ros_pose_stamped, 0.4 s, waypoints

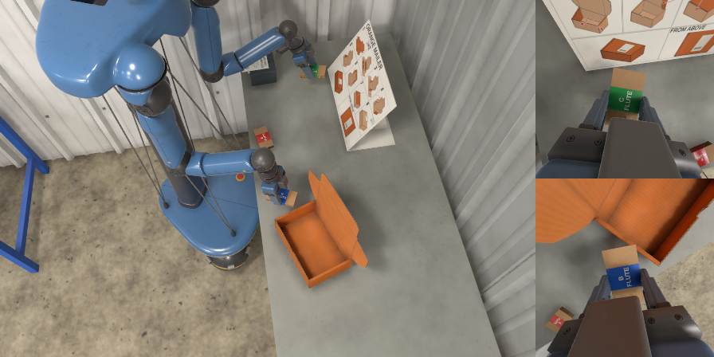R 420 -195 915, 21 0 -98, -2 -100 0, 54. L 388 383 904, 41 3 -91, 9 -100 1, 54. Base. Camera 681 -881 2404, -19 44 -88, 96 29 -6
right_pose: {position: {x: 0.4203, y: -0.1946, z: 0.9152}, orientation: {x: 0.995, y: -0.012, z: 0.103, w: 0.001}}
right_gripper: {position: 0.0538}
left_pose: {position: {x: 0.3877, y: 0.3830, z: 0.9043}, orientation: {x: -0.976, y: -0.047, z: -0.213, w: 0.007}}
left_gripper: {position: 0.0536}
base: {forward: 0.0000, left: 0.0000, turn_left: 0.000}

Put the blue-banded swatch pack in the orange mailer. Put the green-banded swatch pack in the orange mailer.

right_pose: {position: {x: 0.4203, y: -0.1955, z: 0.9152}, orientation: {x: 0.995, y: -0.012, z: 0.103, w: 0.001}}
right_gripper: {position: 0.0514}
left_pose: {position: {x: 0.3877, y: 0.3822, z: 0.9047}, orientation: {x: -0.976, y: -0.047, z: -0.213, w: 0.007}}
left_gripper: {position: 0.0509}
base: {forward: -0.0041, left: -0.0275, turn_left: 0.033}
